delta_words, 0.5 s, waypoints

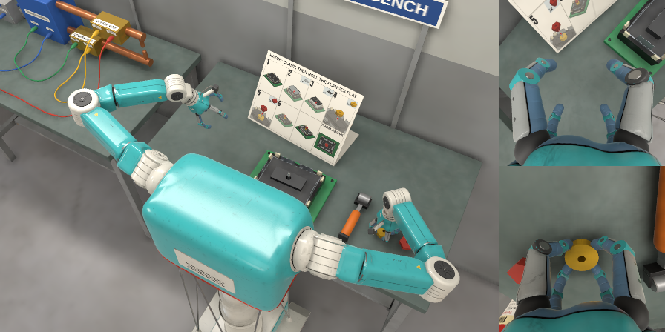R 408 1507 754, 0 100 0, 12 0 99, 39, tips 0 -26 123, 26 0 123, 0 26 123, -27 0 123. L -179 1304 1144, 52 83 21, 74 -31 -60, 94, tips 0 53 124, 54 0 123, 0 -54 123, -54 0 123. Base. Camera 1522, -3 82 57, 100 4 0

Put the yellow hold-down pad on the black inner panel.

R left 22 up 43 away 15 tipaway 4 cw 2 tipleft 3 close 15t500517493i476500489m500475488r524500489 L right 0 open 1t500500500i500500500m500500500r500500500 B500500500
